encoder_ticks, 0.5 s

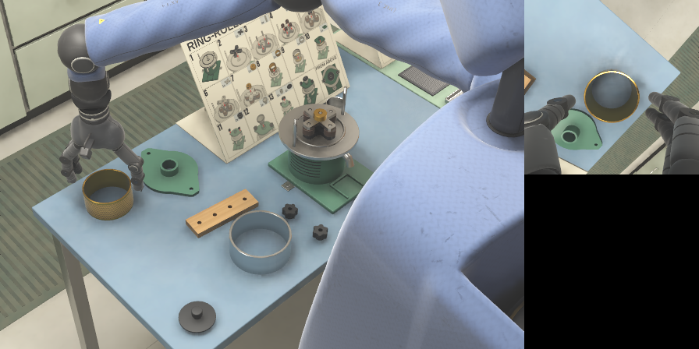R joints 87 -2 -117 58 -65 11 112, 890 125 82, 0 0 -100, 75 66 0, 122, tips 0 -73 177, 15 72 178, -15 72 178. Torso joints 830. Base. Camera -312 582 1360, 57 -41 -71, -58 -82 1
3037,2023,720,2705,1304,2169,3322,122,0,-73,177,15,72,178,-15,72,178,830,0,0,2048

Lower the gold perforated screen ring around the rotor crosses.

3027,2020,720,2694,1309,2170,3316,122,0,-72,177,15,72,178,-15,71,178,831,0,0,2048
